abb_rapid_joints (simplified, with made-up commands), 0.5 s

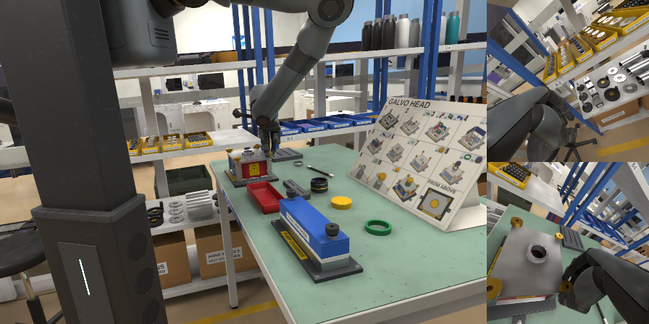R joints 26 79 -84 116 -7 -42 103, 432 -274 107, -1 0 -100, 100 -3 -1, 19, tips 16 29 123, 25 65 124, 6 63 124, -14 43 56. L joints -39 49 -24 121 -19 -59 96, 300 375 89, 0 -1 -100, -71 -70 1, 12, tips 16 -32 123, 25 -61 124, 6 -61 125, -13 -40 67. Torso joints 861. Base. Camera -588 -522 377, 91 31 -28, 30 -95 -8
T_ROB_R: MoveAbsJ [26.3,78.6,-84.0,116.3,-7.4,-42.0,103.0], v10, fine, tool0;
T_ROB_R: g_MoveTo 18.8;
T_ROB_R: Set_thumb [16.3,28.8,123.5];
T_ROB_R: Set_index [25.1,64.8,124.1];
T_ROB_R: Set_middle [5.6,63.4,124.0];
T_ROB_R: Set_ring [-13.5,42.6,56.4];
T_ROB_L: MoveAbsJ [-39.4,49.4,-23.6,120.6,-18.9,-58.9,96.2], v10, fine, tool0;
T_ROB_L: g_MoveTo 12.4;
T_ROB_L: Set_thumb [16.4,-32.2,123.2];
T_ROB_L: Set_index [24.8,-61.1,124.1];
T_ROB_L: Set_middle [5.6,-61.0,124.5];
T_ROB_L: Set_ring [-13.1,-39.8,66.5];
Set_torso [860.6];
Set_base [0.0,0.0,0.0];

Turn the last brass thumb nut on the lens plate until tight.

T_ROB_R: MoveAbsJ [23.2,59.2,-72.4,114.5,13.0,-90.4,132.7], v200, fine, tool0;
T_ROB_R: g_MoveTo 1.9;
T_ROB_R: Set_thumb [19.6,47.9,117.2];
T_ROB_R: Set_index [24.1,56.7,121.8];
T_ROB_R: Set_middle [5.6,56.3,120.8];
T_ROB_R: Set_ring [-13.3,41.9,57.0];
T_ROB_L: MoveAbsJ [-39.3,49.4,-23.6,120.5,-18.9,-58.9,96.2], v10, fine, tool0;
T_ROB_L: Set_thumb [16.4,-32.3,123.2];
T_ROB_L: Set_index [24.6,-61.2,124.1];
T_ROB_L: Set_middle [5.6,-61.1,124.5];
T_ROB_L: Set_ring [-13.2,-39.8,66.6];
